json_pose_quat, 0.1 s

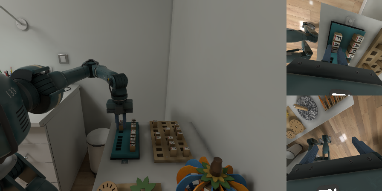R 373 -361 290, 0 0 -100, 0 -100 0, 110. L 325 344 31, 2 -1 -100, 96 26 1, 19. Base. Camera 564 -266 432, -20 91 -36, 97 22 1
{"right": {"position": [0.373, -0.361, 0.290], "rotation": [0.000, -1.000, 0.000, 0.000], "gripper": 0.110}, "left": {"position": [0.325, 0.344, 0.031], "rotation": [0.009, 0.607, 0.794, 0.001], "gripper": 0.019}, "base": [0.000, 0.000, 0.000]}

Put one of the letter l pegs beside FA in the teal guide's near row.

{"left": {"gripper": 0.034}}
